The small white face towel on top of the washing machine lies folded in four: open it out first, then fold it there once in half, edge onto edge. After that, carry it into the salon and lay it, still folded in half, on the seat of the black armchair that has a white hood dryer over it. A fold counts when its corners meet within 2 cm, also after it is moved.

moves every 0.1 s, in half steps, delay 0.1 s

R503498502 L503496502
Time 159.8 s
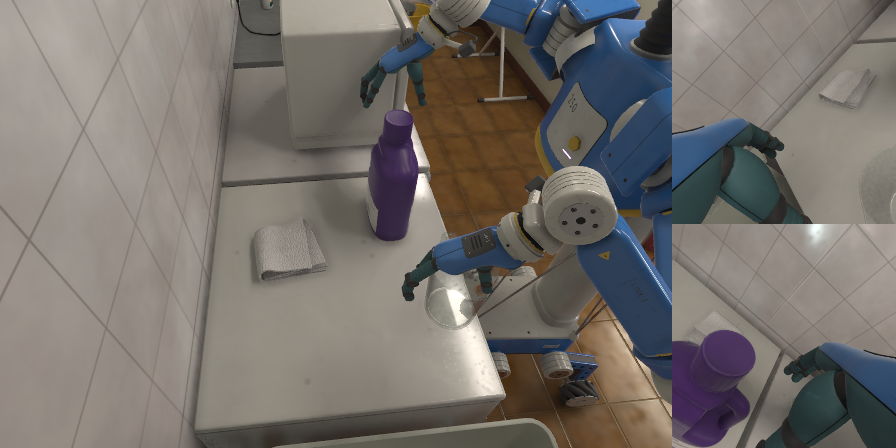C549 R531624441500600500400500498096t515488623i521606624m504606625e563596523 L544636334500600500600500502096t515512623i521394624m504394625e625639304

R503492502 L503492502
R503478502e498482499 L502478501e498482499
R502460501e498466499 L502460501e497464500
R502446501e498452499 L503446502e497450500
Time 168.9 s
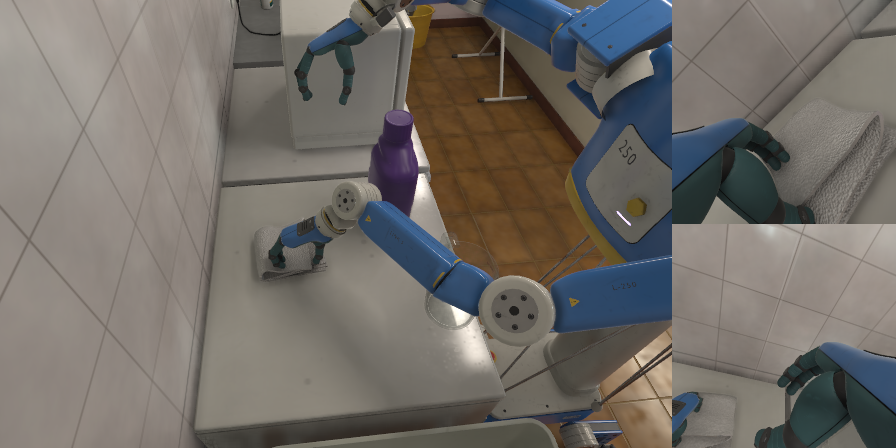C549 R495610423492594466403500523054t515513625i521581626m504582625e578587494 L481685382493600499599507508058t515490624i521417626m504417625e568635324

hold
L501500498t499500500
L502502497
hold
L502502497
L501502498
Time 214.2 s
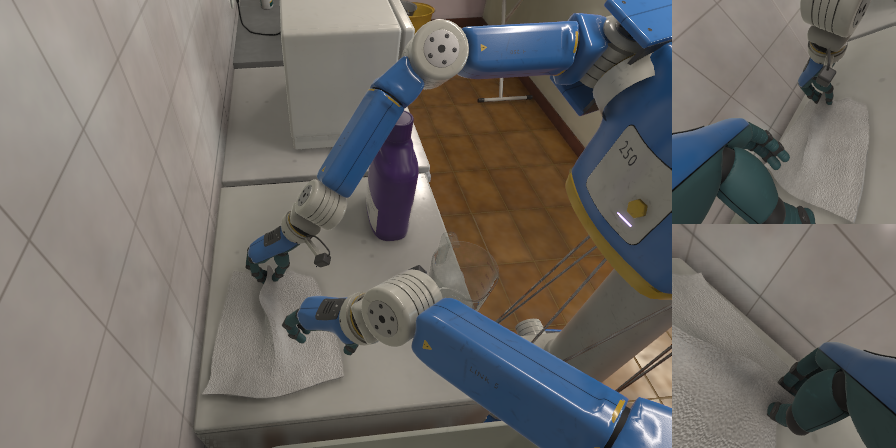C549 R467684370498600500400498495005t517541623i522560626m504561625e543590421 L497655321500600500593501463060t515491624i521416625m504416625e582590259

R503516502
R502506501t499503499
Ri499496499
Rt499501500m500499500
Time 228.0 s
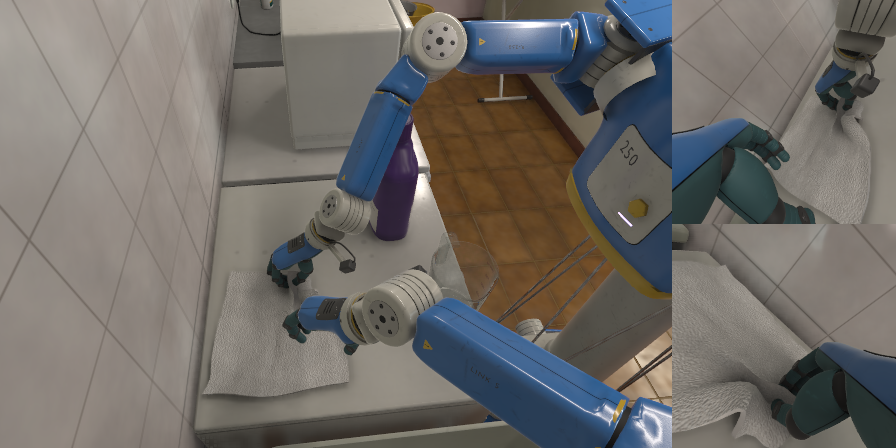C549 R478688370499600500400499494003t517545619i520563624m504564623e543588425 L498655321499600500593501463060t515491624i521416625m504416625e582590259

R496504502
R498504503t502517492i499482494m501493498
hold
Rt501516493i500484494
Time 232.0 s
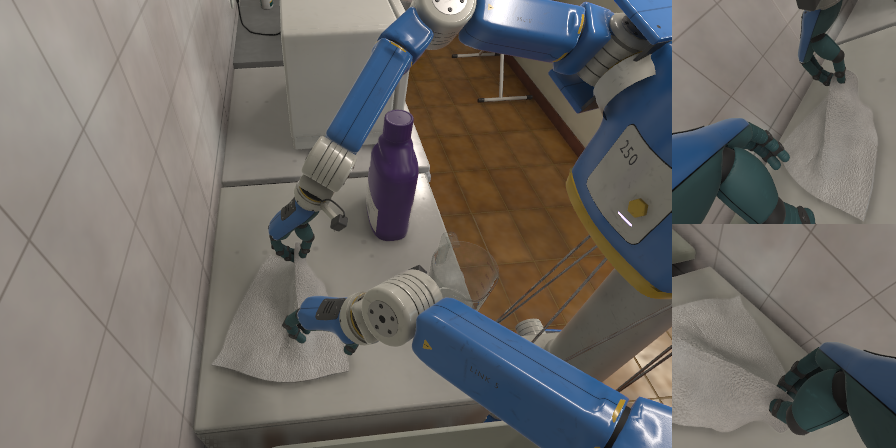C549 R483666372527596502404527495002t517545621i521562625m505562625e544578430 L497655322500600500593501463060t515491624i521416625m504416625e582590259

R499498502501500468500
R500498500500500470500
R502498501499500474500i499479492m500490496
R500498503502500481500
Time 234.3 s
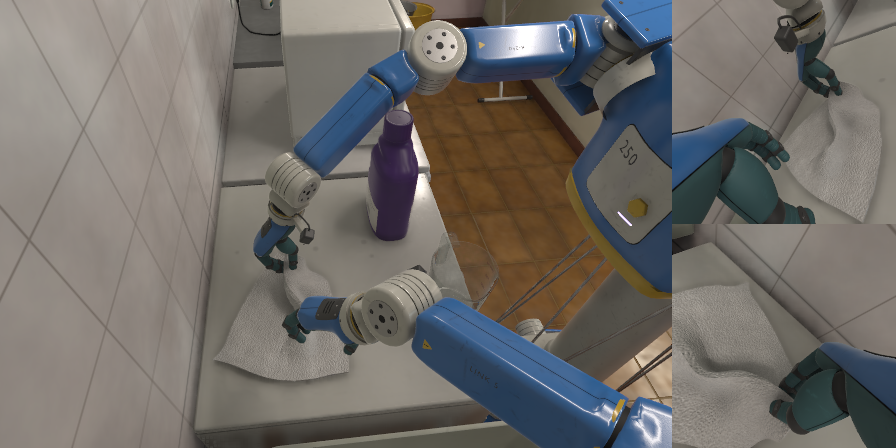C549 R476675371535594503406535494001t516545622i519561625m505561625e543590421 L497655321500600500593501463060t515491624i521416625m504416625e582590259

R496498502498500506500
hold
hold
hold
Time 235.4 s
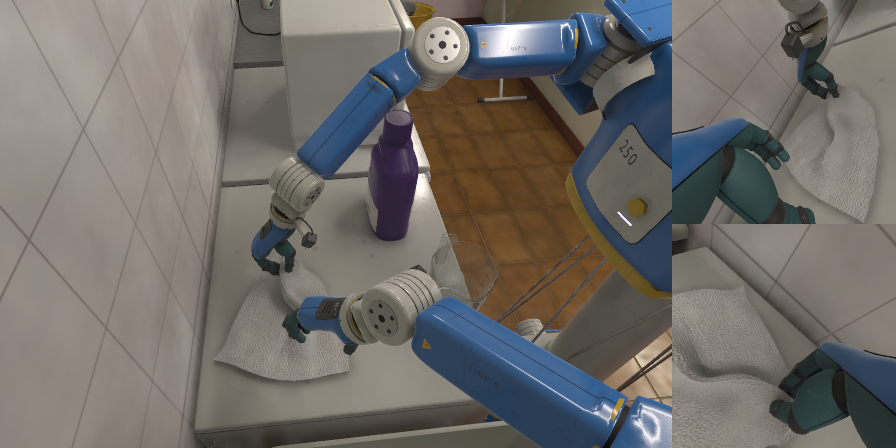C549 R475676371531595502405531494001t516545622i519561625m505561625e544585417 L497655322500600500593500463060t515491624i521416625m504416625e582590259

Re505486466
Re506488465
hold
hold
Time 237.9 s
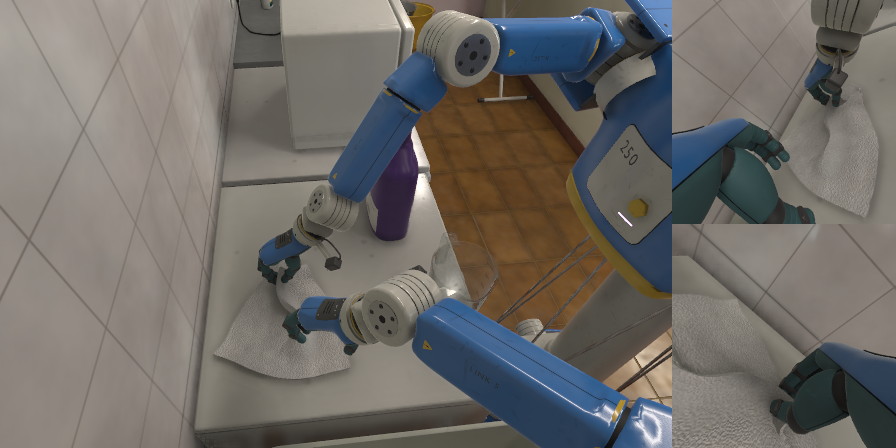C549 R475684369500600500400500500001t516545622i519562626m505561625e548576405 L497655321500600500593501463060t515491624i521416625m504416625e582590259

R543498499500506500500e499486514
R536498499e497492520
R522498501
hold
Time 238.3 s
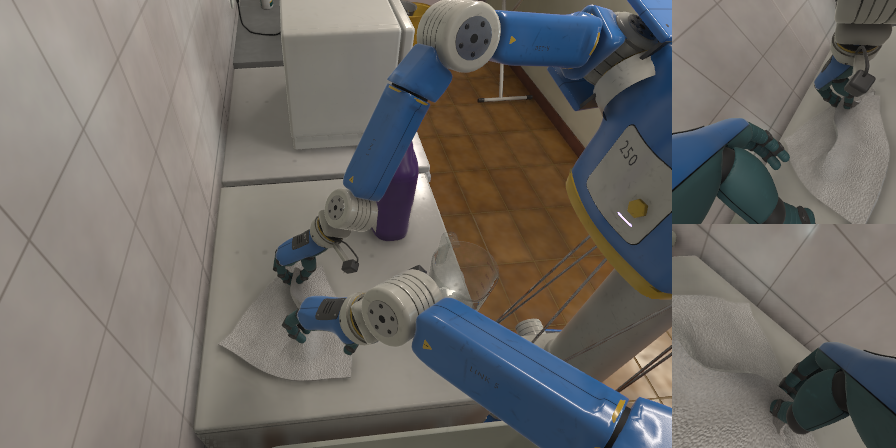C549 R482683369500600500400500502001t516545622i519562626m505561625e548573408 L497655321500600500593501463060t515491624i521416625m504416625e582590259

hold
hold
R487498500499500502500e494518508
R471498498499498502500e489532524
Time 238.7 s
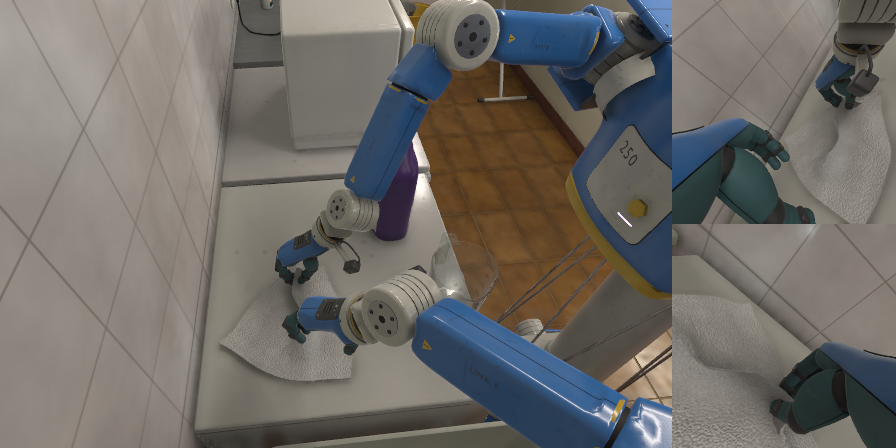C549 R481684369500600500400500502001t516545622i519562626m505561625e547574408 L497655321500600500593501463060t515491624i521416625m504416625e582590259

R458498499499498502500e486546529
R453498500499496502500e486552522
R451498499500496503500e491552518
R450498497500496503500e494558515
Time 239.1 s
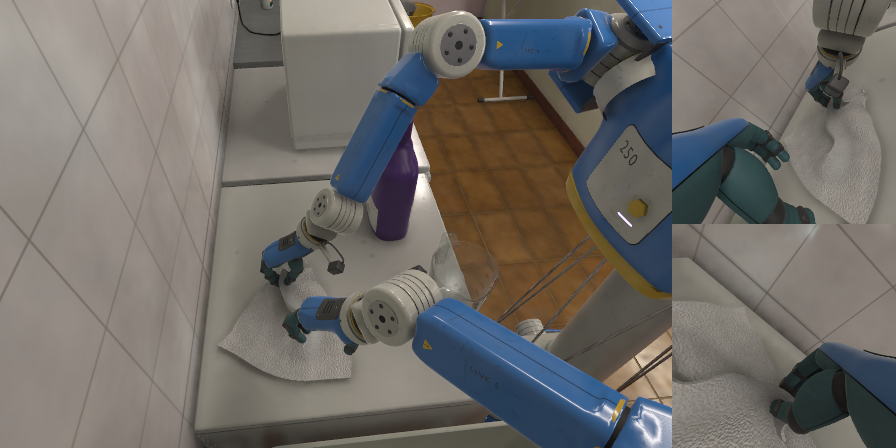C549 R472684368499600500400499500001t516545622i519562626m505561625e545583413 L497655322500600500593500463060t515491624i521416625m504416625e582590259

R450498497499496504500e494562511
R450500497498496503500e497568500
R450498497499496504500e503566492
R452500497500496503500e508568479
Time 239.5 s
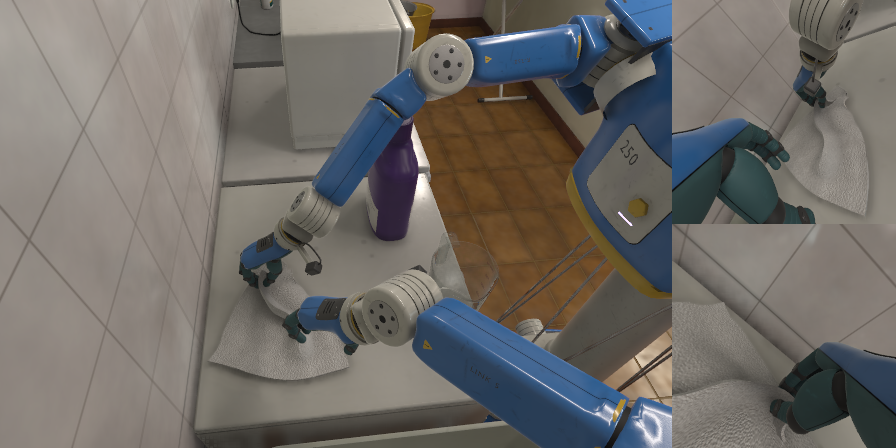C549 R461684367498600500400498497001t516545622i519562626m505561625e544595414 L498655322500600500593500463060t515491624i521416625m504416625e582590259

R457496498500496503500e513562470
R466498499499496502500
R480498500
hold
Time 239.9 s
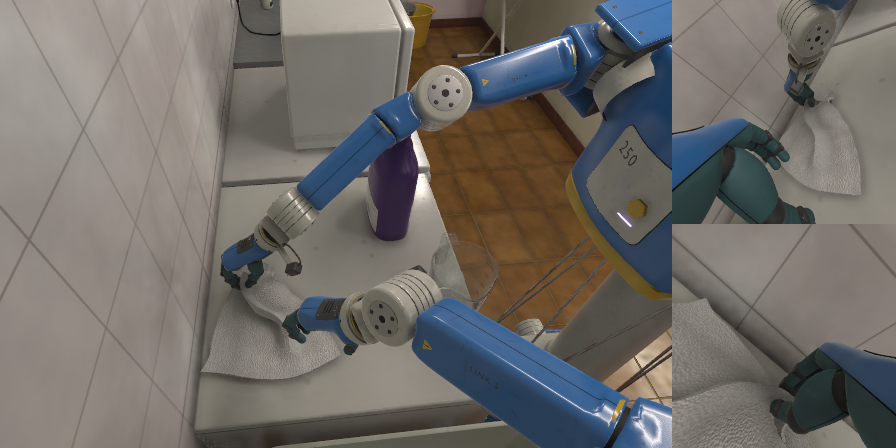C549 R454684366497600499400497495001t516545622i519562626m505561625e547605409 L497655321500600500593501463060t515491624i521416625m504416625e582590259

hold
hold
R509484504
R515474506501498498500
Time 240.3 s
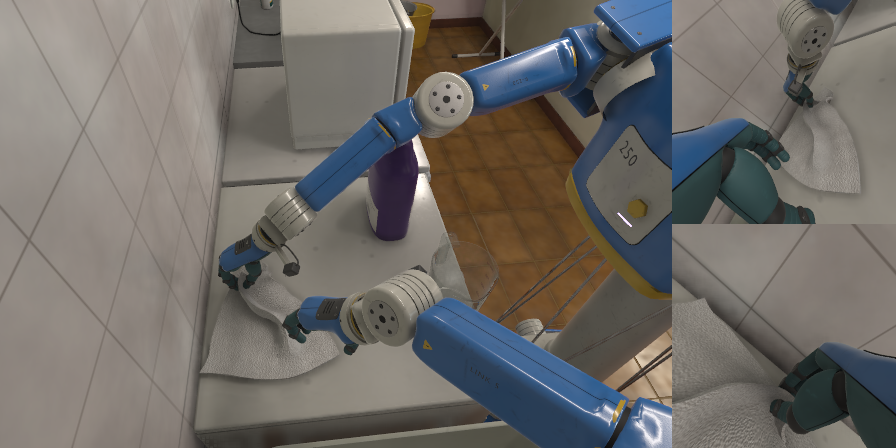C549 R454683366497600500400497495001t516545622i519562626m505561625e546604409 L497655321500600500593501463060t515491624i521416625m504416625e582590259

R524472508501500496500
R534482508500500490500
R538488509501502488500
R540492507500502487500
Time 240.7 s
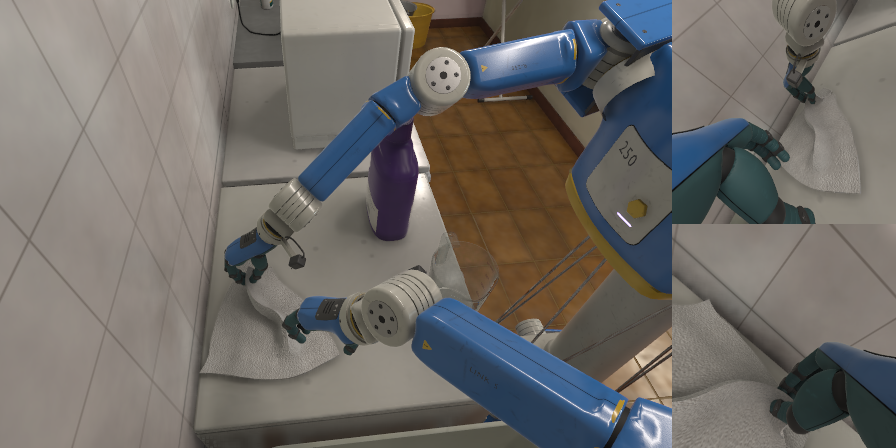C549 R459680367502600500400502495001t516545622i519562626m505561625e544596415 L497655322500600500593501463060t515491624i521416625m504416625e582590259

R541496508500502487500
R540496510500502487500
R537498510501502488500e497482510
R534498508500502490500
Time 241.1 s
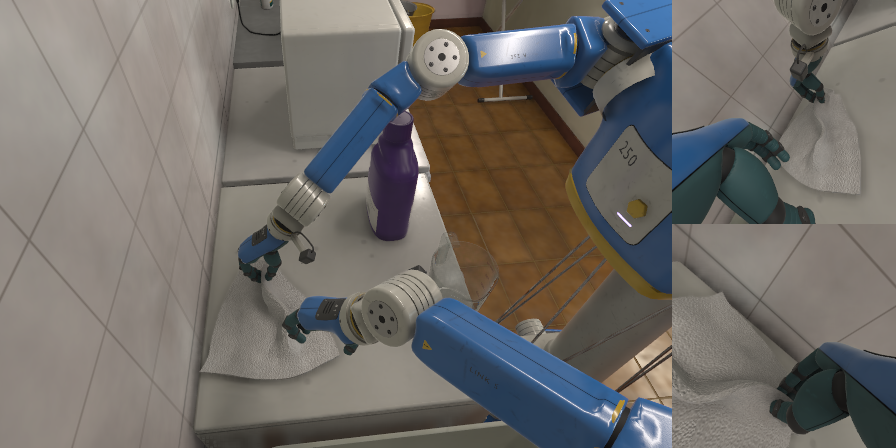C549 R467680369510599500401510496001t516545622i519562625m505561625e544591419 L497655321500600500593500463060t515491624i521416625m504416625e582590259

R522498507
R509498504500502497500
R503496502
hold
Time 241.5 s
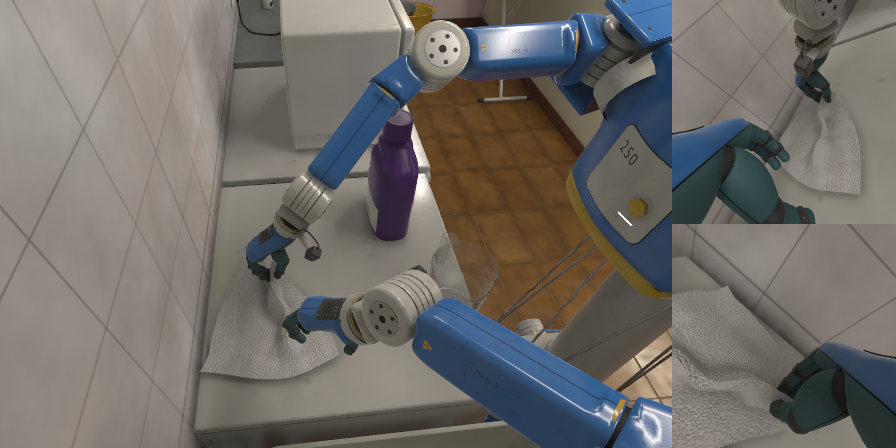C549 R470680369513599500401513497001t516545622i519562625m505561625e544589420 L497655321500600500593500463060t515491624i521416625m504416625e582590259

hold
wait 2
Re501498488
Re504486475
R502498501e506480465
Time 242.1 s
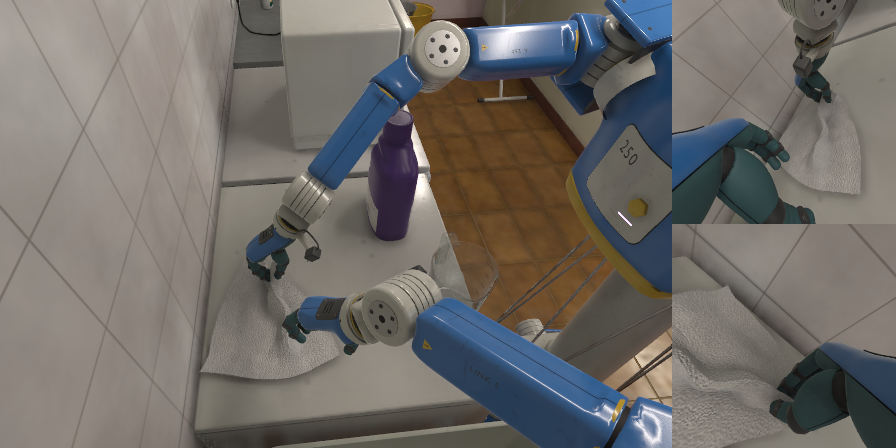C549 R470680369513599500401513497001t516545622i519562625m505561625e544587418 L497655322500600500593501463060t515491624i521416625m504416625e582590259

Re506484465
Re505488466
Re508490473
hold
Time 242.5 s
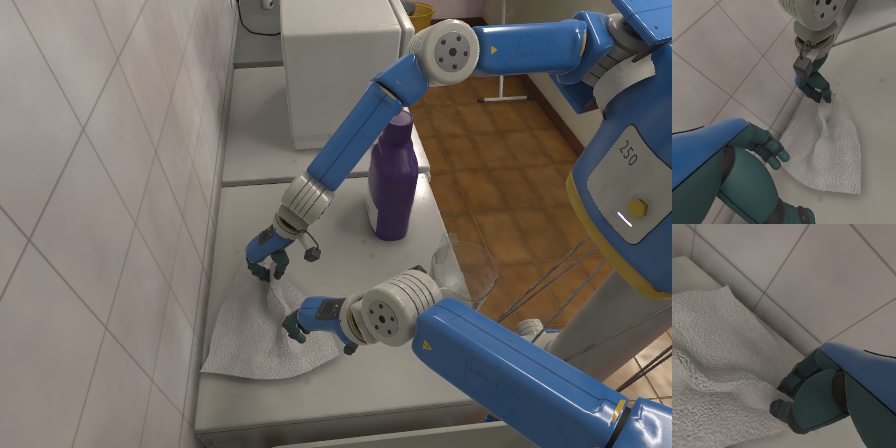C549 R470680369513599500401513497001t516545622i519562625m505561625e545583412 L497655321500600500593501463060t515491624i521416625m504416625e582590259

hold
R502496504
hold
hold
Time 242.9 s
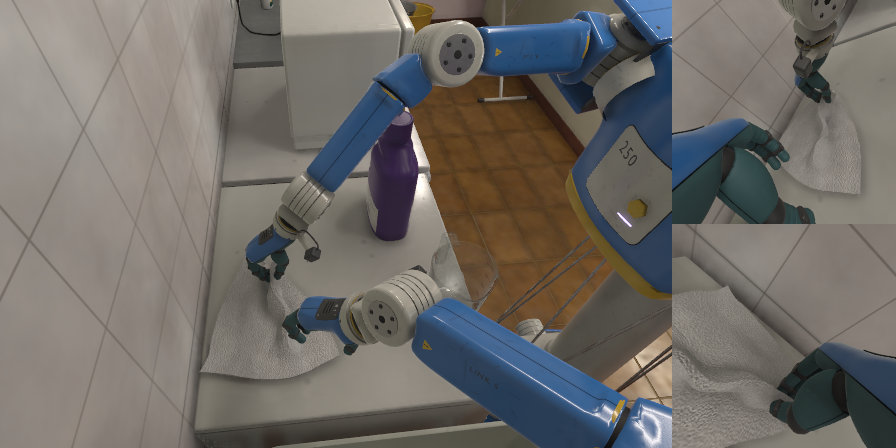C549 R469680369513599500401513497001t516545622i519562625m505561625e545583411 L497655321500600500593501463060t515491624i521416625m504416625e582590259

R508504503500500510500
R511510506501500518500e506484489
R516514505500500523500e508480479
R515514506499500524500e509486472
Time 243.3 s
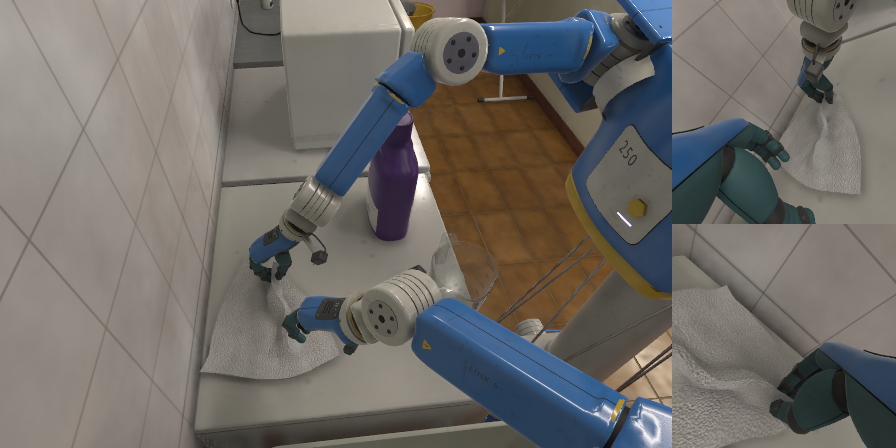C549 R470682370503600501400503498001t516545622i519562625m505561625e546580409 L497655321500600500593501463060t515491624i521416625m504416625e582590259

R517516508500500523500e507494478
R514514505500500520500m500490495e501504498
R509508504498500513500e498508503
hold
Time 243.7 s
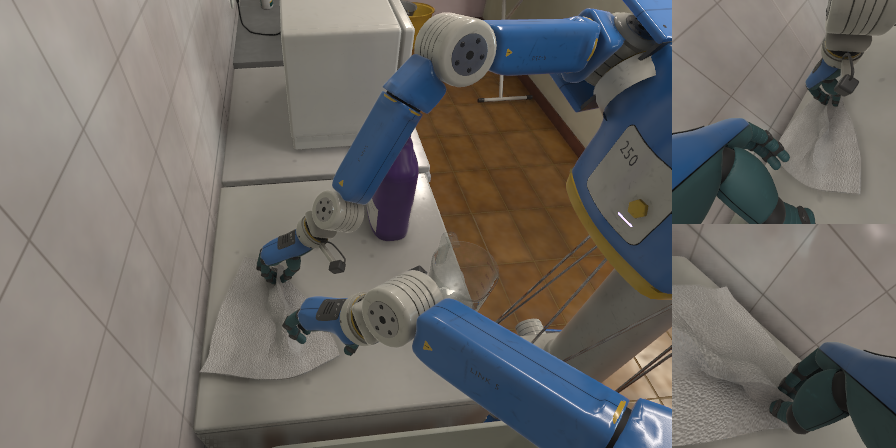C549 R472685370490600500401490497001t516545622i519562625m504561625e547578406 L497655321500600500593501463060t515491624i521416625m504416625e582590259

hold
R502498501
hold
hold
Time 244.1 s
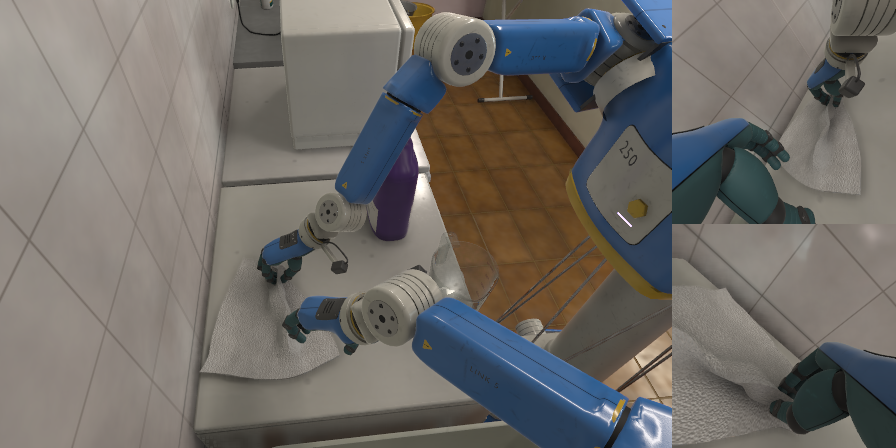C549 R472685370490599500401490497001t516545622i519562625m504561625e547578406 L497655321500600500593501463060t515491624i521416625m504416625e582590259

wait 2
R503500502
R514500505
R528500506
R537500508
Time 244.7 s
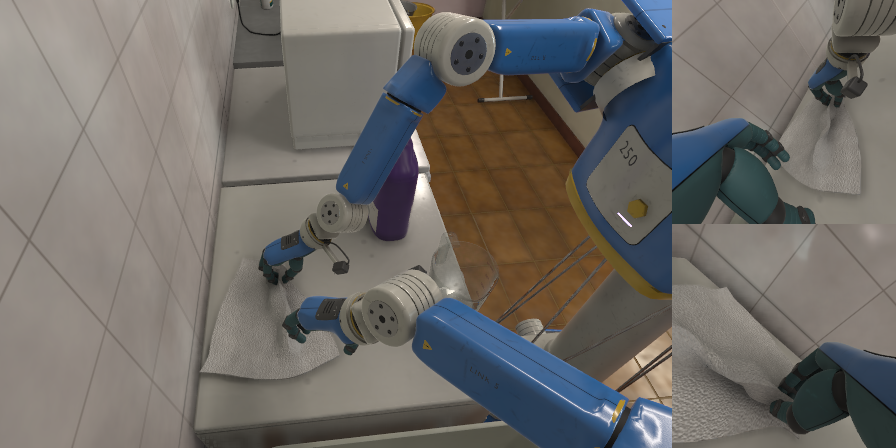C549 R474685370490599500401490497001t516545622i519562625m504561625e547577407 L497655321500600500593501463060t515491624i521416625m504416625e582590259

R540500507
R538502509
R538502509
R528502506
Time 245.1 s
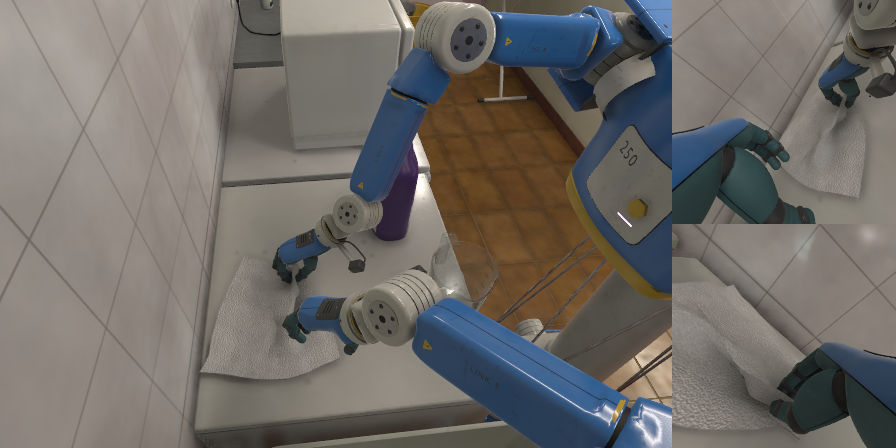C549 R481686371489599500401489497001t516545622i519562625m504561625e547574410 L497655321500600500593501463060t515491624i521416625m504416625e582590259

hold
hold
hold
R503500502
R512500504
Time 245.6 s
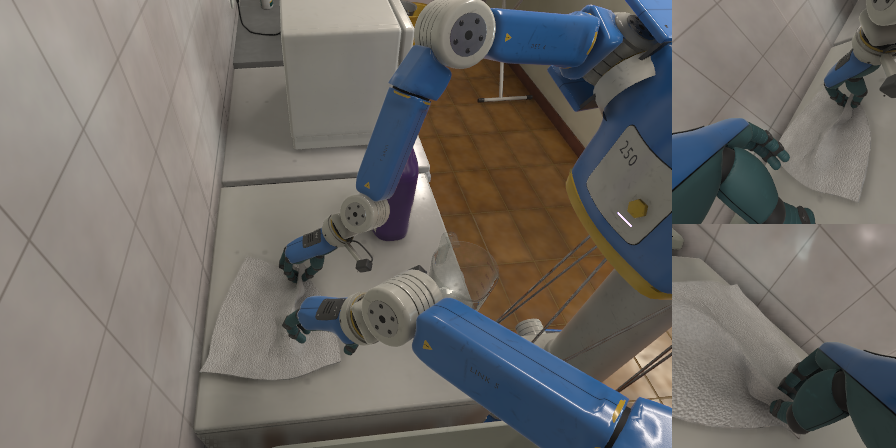C549 R483686372489599500401489497001t516545622i519562625m504561625e547574410 L497655321500600500593501463060t515491624i521416625m504416625e582590259

R526500505
R535502504
R538502503
R538502506
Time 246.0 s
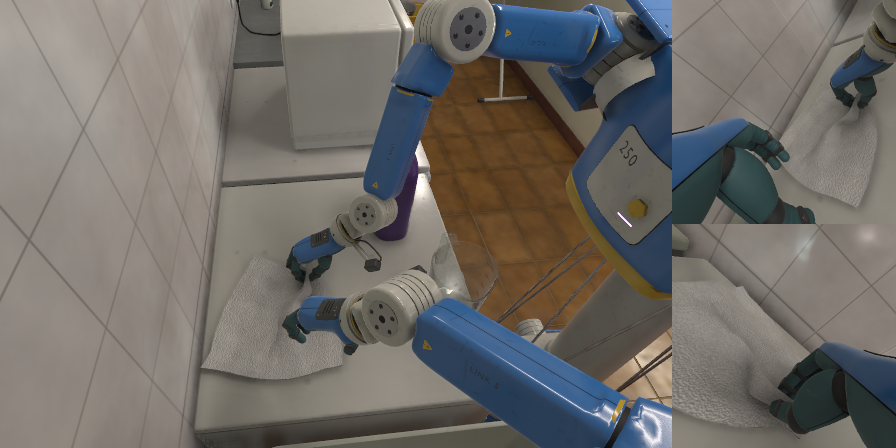C549 R488686372489599500401489497001t516545622i519562625m504561625e547572412 L497655321500600500593501463060t515491624i521416625m504416625e582590259

R538502506
R528502503
R515502504
hold
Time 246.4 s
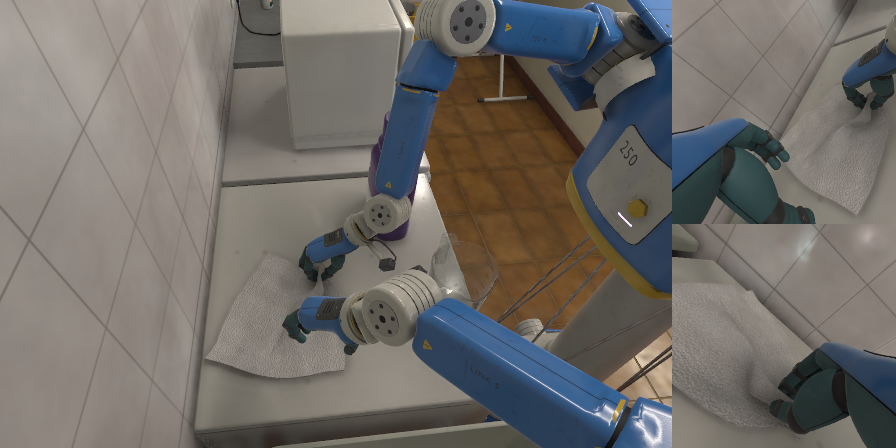C549 R494686372489599500401489497001t516545622i519562625m504561625e547571414 L497655321500600500593501463060t515491624i521416625m504416625e582590259

hold
R493490502501500496500e500498507
R483482502502502491500e498500513
R470486500500502490500e494510521
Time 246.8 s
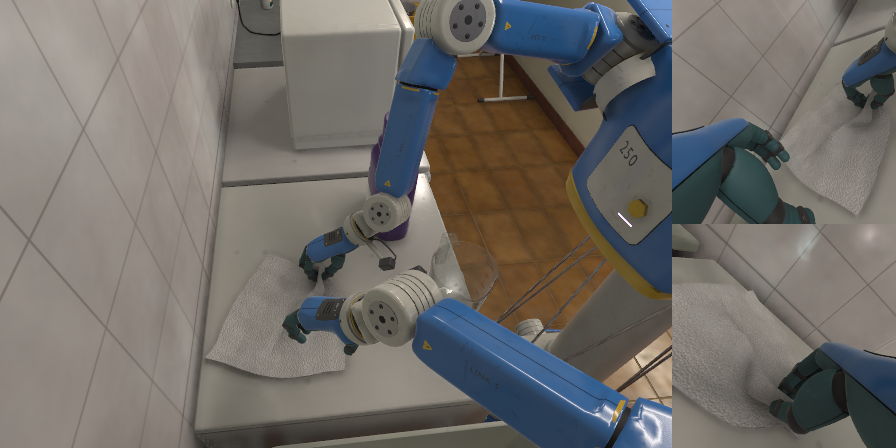C549 R492684372492600500400492498001t516545622i519562625m504561625e547571415 L497655321500600500593501463060t515491624i521416625m504416625e582590259

R466494499500500493500e492524521
R462500501501500496500e490534520
R466502502500500497500e491534518
R479500502e495522514
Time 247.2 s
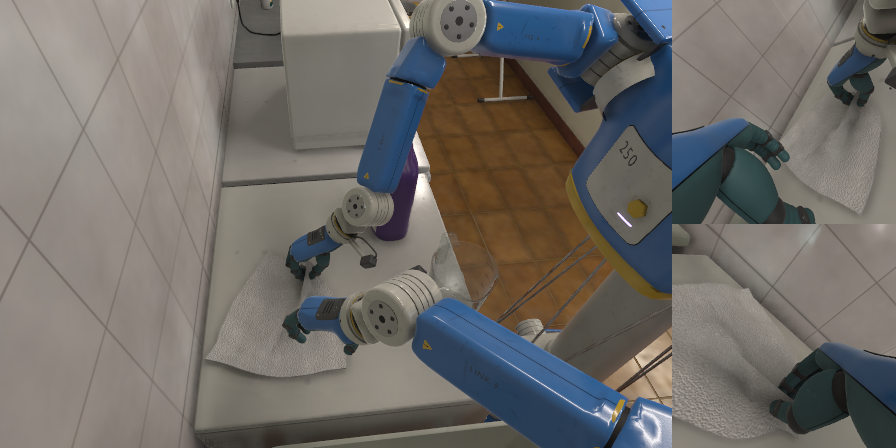C549 R485684372496600501400496498001t516545622i519562625m504561625e545576419 L497655322500600500593500463060t515491624i521416625m504416625e582590259

hold
R502496501500500500500
hold
hold
